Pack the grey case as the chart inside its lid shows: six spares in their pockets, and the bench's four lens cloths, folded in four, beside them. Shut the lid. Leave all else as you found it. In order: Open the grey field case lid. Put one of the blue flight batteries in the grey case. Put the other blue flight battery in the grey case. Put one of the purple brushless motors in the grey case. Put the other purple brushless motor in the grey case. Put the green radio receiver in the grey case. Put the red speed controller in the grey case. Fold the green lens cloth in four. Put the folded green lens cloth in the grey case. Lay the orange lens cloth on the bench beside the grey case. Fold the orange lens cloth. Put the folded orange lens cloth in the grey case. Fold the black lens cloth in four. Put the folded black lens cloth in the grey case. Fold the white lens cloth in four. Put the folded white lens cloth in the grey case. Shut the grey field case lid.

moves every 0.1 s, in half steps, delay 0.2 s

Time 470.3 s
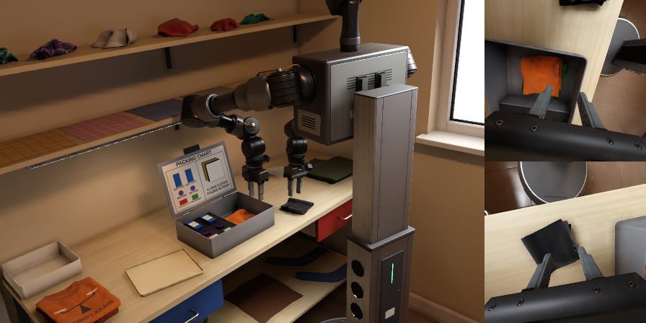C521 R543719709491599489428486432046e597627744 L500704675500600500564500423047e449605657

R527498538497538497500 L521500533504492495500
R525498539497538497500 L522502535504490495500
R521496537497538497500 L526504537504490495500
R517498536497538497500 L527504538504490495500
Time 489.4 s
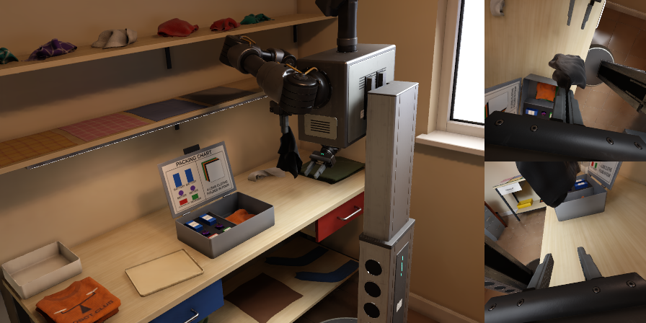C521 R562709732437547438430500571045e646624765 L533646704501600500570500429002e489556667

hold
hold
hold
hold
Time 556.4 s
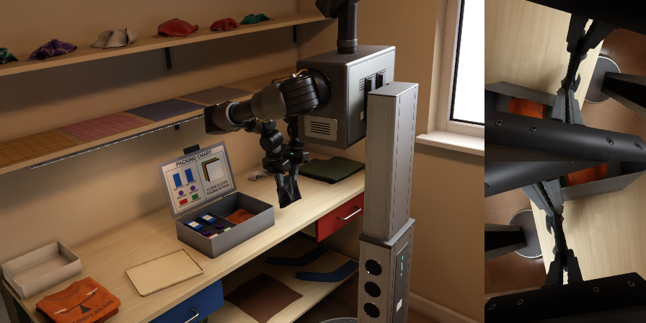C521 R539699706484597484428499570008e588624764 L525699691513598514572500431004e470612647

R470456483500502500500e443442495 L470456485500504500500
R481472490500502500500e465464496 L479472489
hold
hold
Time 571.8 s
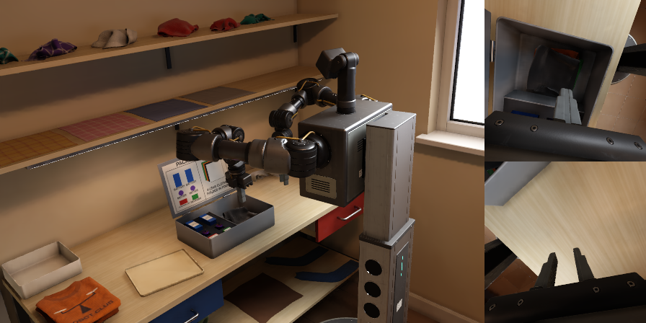C521 R532712725500600500464500593030e567619765 L486707675509599508568500427000e447624621

R516532596500514500500
R516530596500514500500
R513524597500514500500
R510520598500512500500
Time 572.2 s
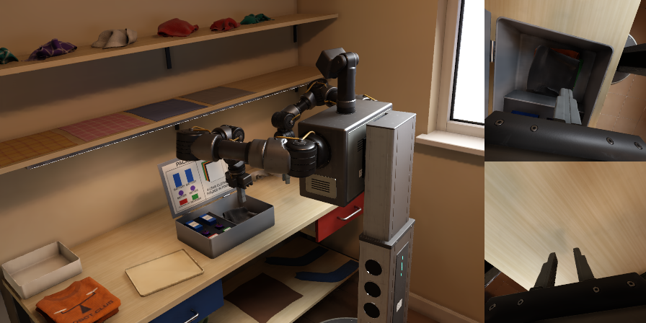C521 R536720746500600500474500597030e580623773 L486707675509599508568500427000e447624621

R505518600502510501500
R503516599502508501500
R500514602502508501500
R499512604502508501500
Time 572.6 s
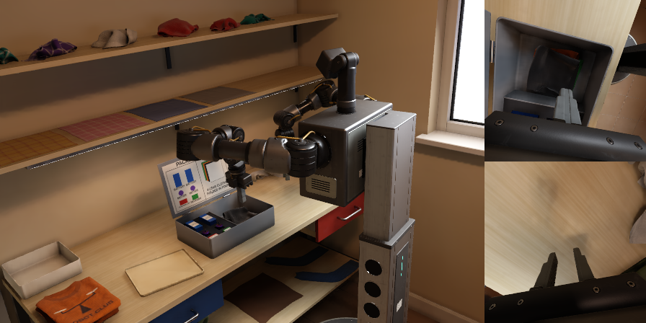C521 R538724766500600500482501598030e589626777 L486707675509599508568500427000e447624621

R497512603502508501500
R495510604502508501500
R490506605503508499500
R489502597503508499500
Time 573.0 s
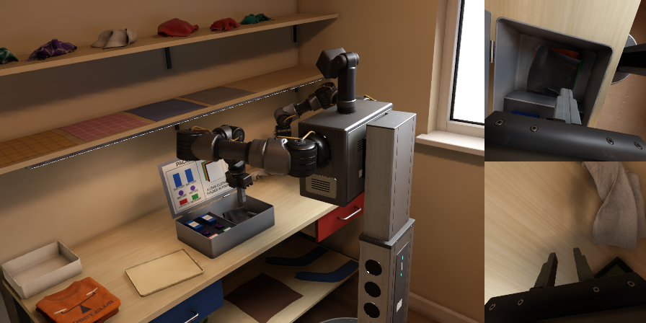C521 R537727788500600500488500599030e590628777 L486707675509599508568500427000e447624621

R491500561
hold
hold
hold
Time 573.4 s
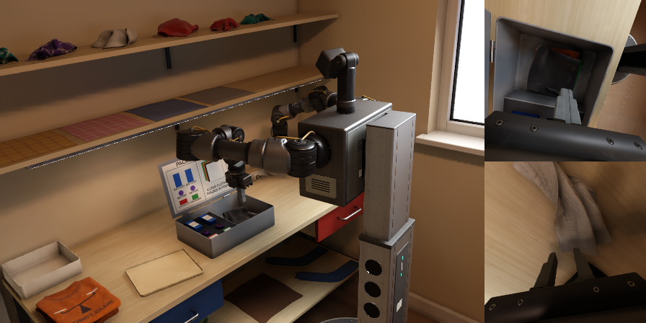C521 R535728805501600500492500600030e583632774 L486708675509599508568500427000e447624621

R500500500
R499504502
R498526506
R496546509
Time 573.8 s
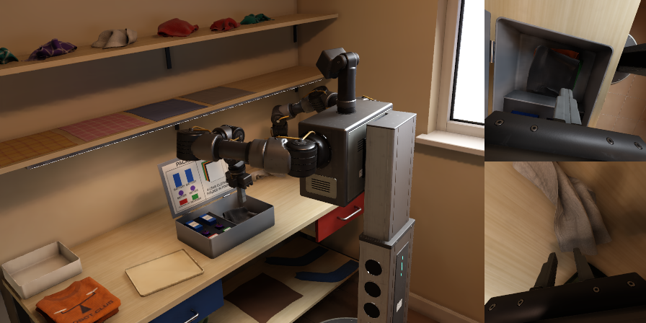C521 R535728804500600501492499600030e582632774 L486707675509599508568500427000e447624621

R497552507
R497540503
R500526500
R501516498
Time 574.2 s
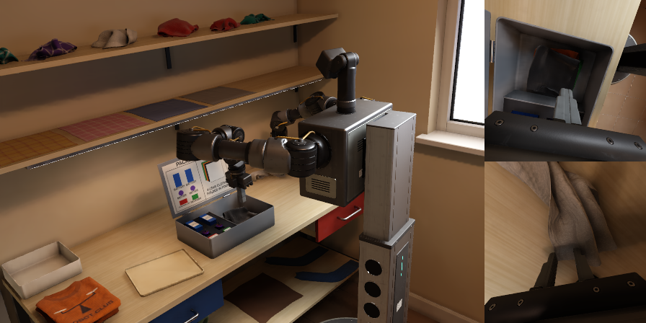C521 R535736806501600501492499600030e579638772 L486708675509599508568500427000e447624621

R500506500500500500497
R500504500498500499493
R501506503
R501504503500500500497
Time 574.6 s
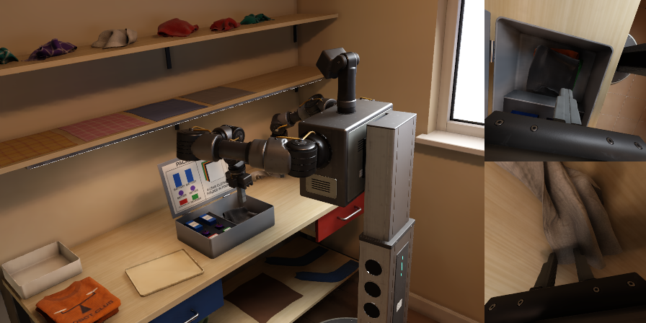C521 R535738806500600501492499600029e578640771 L486707675509599508568500427000e447624621

R500504504
R502504505500500500495
R502504505
R502504505500500500496
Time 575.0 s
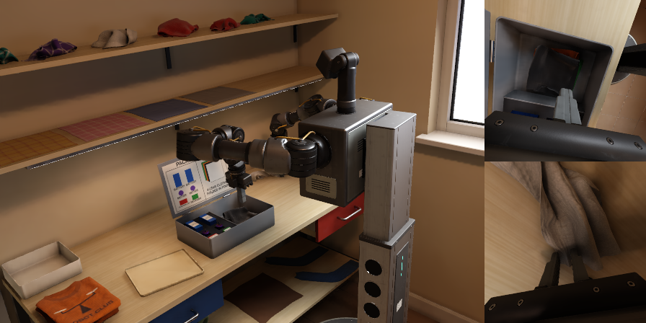C521 R534738807500600500492500600016e577641771 L486707675509599508568500427000e447624621

R500504504
R500504504502500501497
R499504506
R501504507500500500495
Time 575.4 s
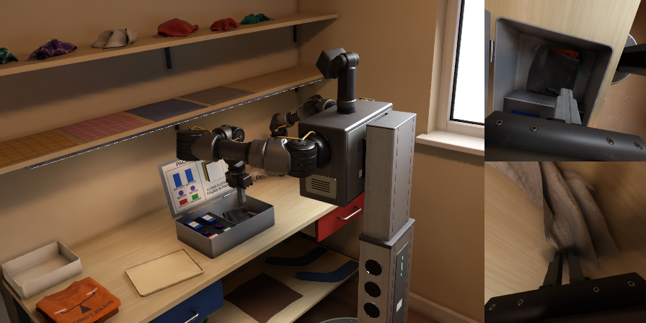C521 R534738808500600500492500600008e576641771 L486707675509599508568500427000e447624621

R500504504
R501506503
hold
hold
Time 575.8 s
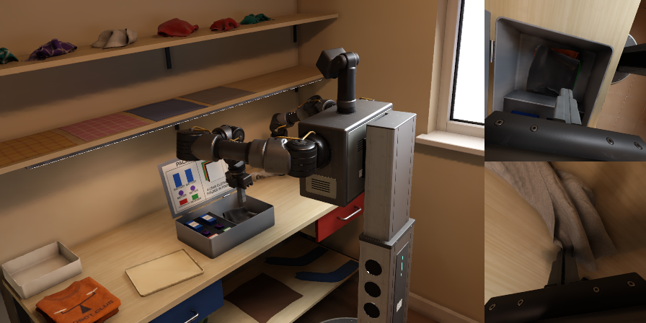C521 R534738809500600501492499600002e576641770 L486707675509599508568500427000e447624621

hold
R501476487498496499500 L508496508505502493538e496496490
R503450473498492499500 L516492513510504487500e492500479
R505444458500490500500 L521488513513504484500
R508458447500488500500e541452522 L521488511513504484500
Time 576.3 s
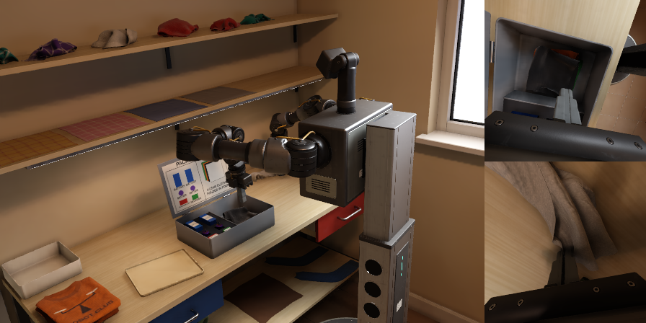C521 R535737808500600500491500600002e577640771 L486707675511599509568500427000e447624620

R508468436500488500500 L521488513512504483500
R510476430498488499500 L518490514512504481500
R511480424498486499500 L520488515514504482500
R510482420498486499500 L519488512513504484500
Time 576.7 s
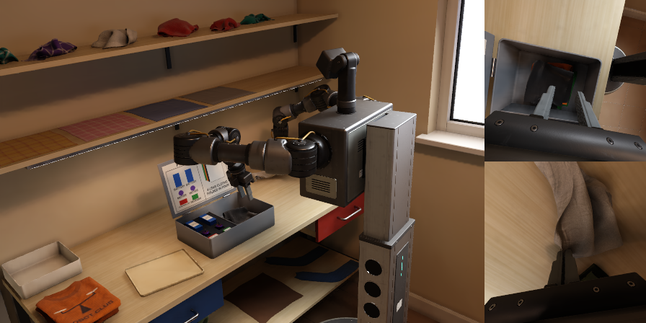C521 R536728797500600501483499599002e586630775 L491705678522596518566499425038e445626615

R510480415500488500500 L521488513513504484500
R509480419500488500500 L521488513512502481500
R506478424498486499500 L521488513512504481500
R507478427498486499500e497480497 L518488514513504484500
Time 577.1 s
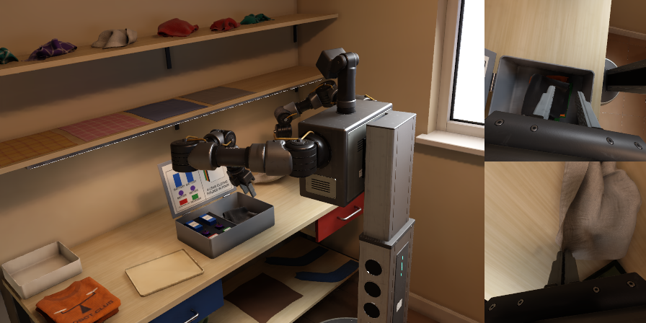C521 R538724781500600501474500597002e592626777 L494702681534590526563498423038e443630609

R505478428498486499500 L519488512513504484500e496520483
R505476428498484499500 L519486512513504484500e497516481
R503474427500484500500 L519486512514504482500
R505478426500486500500 L519490512512504481500
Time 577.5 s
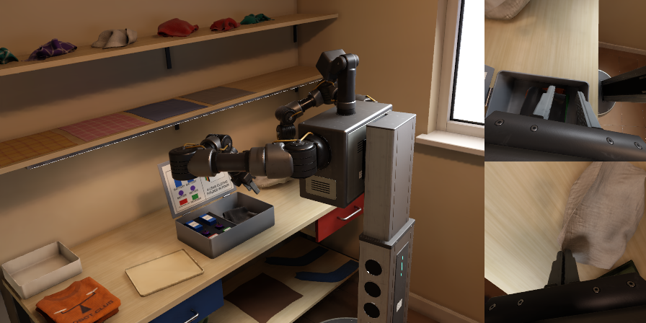C521 R540719765500600500464500593002e592622777 L499700684546583533561498421038e442635605

R503476427498486499500 L518486514512504483500
R503474427498484499500 L518486514512502483500
R504472430500484500500 L521486513513502484500
R504470430500486500500 L519486510513504484500
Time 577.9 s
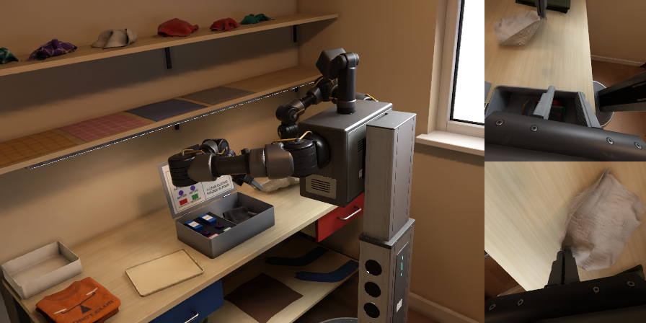C521 R540714750500600500454500589002e588619776 L502697687557573538558498419038e442639602

R504470430498488499500e463472480 L519486510514504482500
R504468430498488499500e459454474 L519486512514504482500
R505466432498488499500e459450469 L519486512512504483500
R507464433500488500500 L519486512512504483500
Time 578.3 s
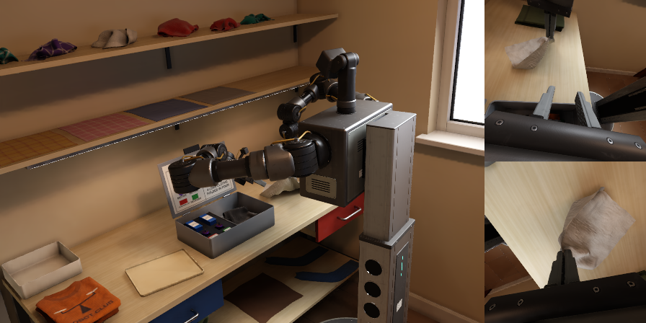C521 R541708735500600500445500584002e582614773 L506694690566562543556499417038e443644600

R507462433500490500500 L519484512514504482500
R507464438498490499500 L517486512513504484500
R504476460 L510492507
R502492486 L506498502502500496500
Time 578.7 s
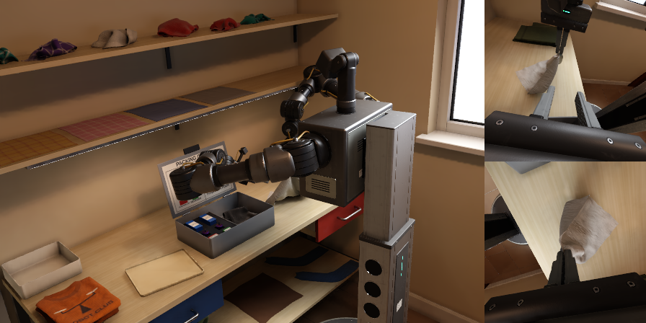C521 R543700721500600501439500579002e573605766 L510691692574549546553500415038e444650599

hold
hold
R500500500
hold
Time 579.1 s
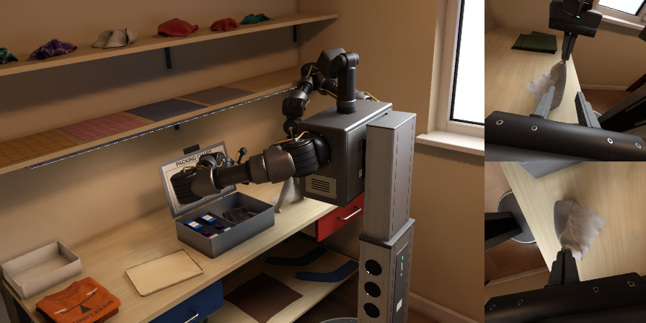C521 R543697716500600500437500577002e571602764 L512690693576544547553500415038e444652598

hold
R499500497
hold
R498498499
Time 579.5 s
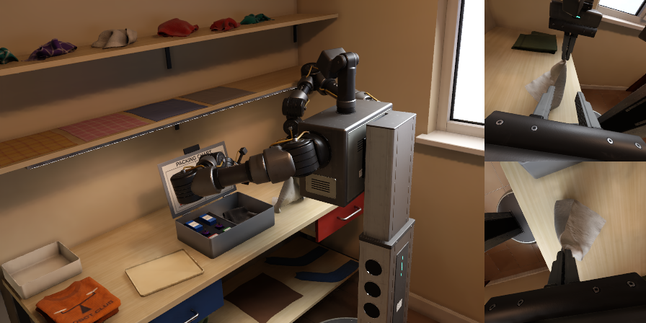C521 R543697716500600500437500577002e571602764 L512690693576544547553500415038e444652598

hold
hold
hold
hold
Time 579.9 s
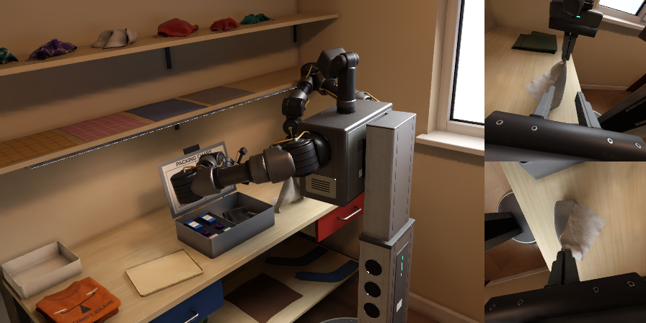C521 R543697716500600500437501577002e570602764 L512690693576544547553500415038e444652598

hold
R501496498
R501492498e497488497 Le500492500
R500486500e497484497
R500482500e496482498 L500500500e502490501
R500478500e498480499 Le504492502
R500474500e498474499 L500502500e504488502
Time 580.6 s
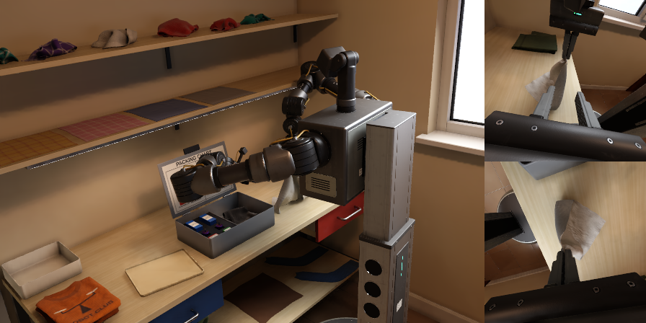C521 R543695716500600500437500577002e570600763 L512690693576544547553500415038e444651599

R500470500e498470499 Le504486502
R500468500e498468499 Le504484502
R500464500e498466499 Le506482502
R502460501e498462499 Le506482502
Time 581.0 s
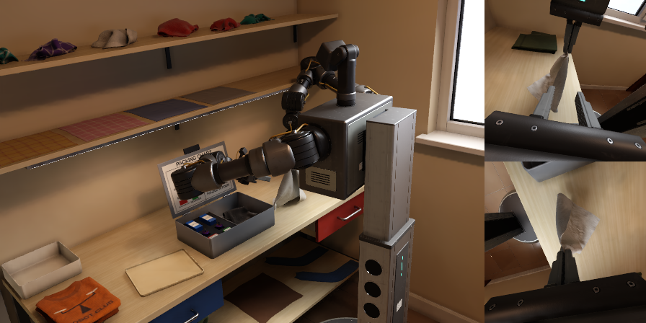C521 R543690716500600500437500577002e570595763 L512690693576544547553500415038e445648599

R502458501e498460499 Le507480503
R500458500e498458499 Le507478503
R500456500e498456499 Le507478503
R500454500e499454497 Le509478504
